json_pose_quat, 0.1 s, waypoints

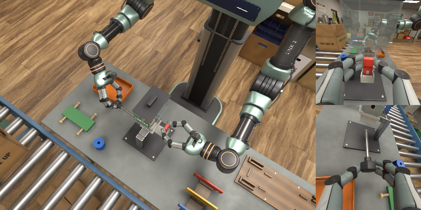R 496 -211 888, 26 69 -68, 93 1 37, 28, tips 0 -23 145, 12 22 147, -12 21 146. L 497 47 967, 0 -98 -17, -100 0 0, 20, tips 0 19 145, 12 -18 146, -12 -19 146. Base. Camera 787 153 1725, -41 -22 -88, -56 83 5
{"right": {"position": [0.496, -0.211, 0.888], "rotation": [0.133, -0.594, -0.697, -0.378], "gripper": 0.028, "thumb": [0.000, -0.023, 0.145], "index": [0.012, 0.022, 0.147], "middle": [-0.012, 0.021, 0.146]}, "left": {"position": [0.497, 0.047, 0.967], "rotation": [0.455, 0.542, -0.541, 0.454], "gripper": 0.020, "thumb": [0.000, 0.019, 0.145], "index": [0.012, -0.018, 0.146], "middle": [-0.012, -0.019, 0.146]}, "base": [0.000, 0.000, 0.000]}

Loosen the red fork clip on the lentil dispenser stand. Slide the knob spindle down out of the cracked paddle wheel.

{"right": {"position": [0.496, -0.175, 0.858], "rotation": [0.135, -0.598, -0.698, -0.370], "gripper": 0.014, "thumb": [0.000, -0.002, 0.137], "index": [0.012, 0.004, 0.141], "middle": [-0.012, 0.005, 0.140]}, "left": {"rotation": [0.453, 0.542, -0.544, 0.453], "gripper": 0.025, "thumb": [0.000, 0.022, 0.145], "index": [0.012, -0.021, 0.146], "middle": [-0.012, -0.022, 0.146]}}
